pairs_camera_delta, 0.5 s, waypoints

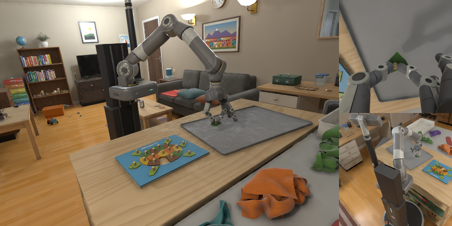R 251 32 1050, 8 94 32, 98 -13 15, 7, tips 0 -17 175, 30 97 175, 0 13 178, -30 97 175. Base. Camera 476, -8 -94 -32

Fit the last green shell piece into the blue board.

position x=-90 y=+34 z=-77 rotation rx=+3.2 ry=+38.3 rz=+13.6 grip=-7 thumb thumb_x=+0 thumb_y=+8 thumb_z=-3 index index_x=+0 index_y=-2 index_z=+1 middle middle_x=+0 middle_y=-13 middle_z=-6 ring ring_x=+0 ring_y=-3 ring_z=+1 | base forward=+0 left=+0 turn_left=+0.0
